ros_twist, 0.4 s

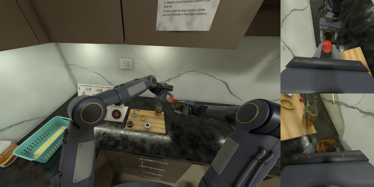R 585 -326 151, 76 37 -53, 65 -46 60, 74. L 536 -227 280, 19 -72 -67, -69 39 -61, 31. Base. Camera 61 -5 678, 80 -3 -59, -4 -100 0

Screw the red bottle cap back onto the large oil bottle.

right_twist: {linear: {x: 0.000, y: 0.000, z: 0.000}, angular: {x: 0.00, y: 0.00, z: 0.00}}
right_gripper: {position: 0.071}
left_twist: {linear: {x: 0.000, y: -0.005, z: -0.004}, angular: {x: 0.29, y: -0.49, z: -0.39}}
left_gripper: {position: 0.025}
cmd_vel: {linear: {x: 0.000, y: 0.000}, angular: {z: 0.000}}
